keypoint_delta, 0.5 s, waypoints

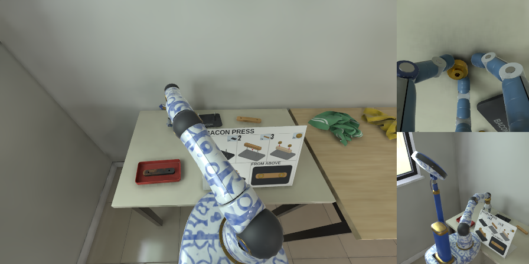R -128 718 617, -1 100 0, 82 0 58, 28, tips 0 -21 145, 18 11 150, -20 13 148. Base. Head -1 52. Camera 1596, 0 79 62, 100 0 0

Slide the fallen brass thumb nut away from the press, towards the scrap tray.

R500502500499500502506498507t500497500i502502500m499501500 B500500500 E499500
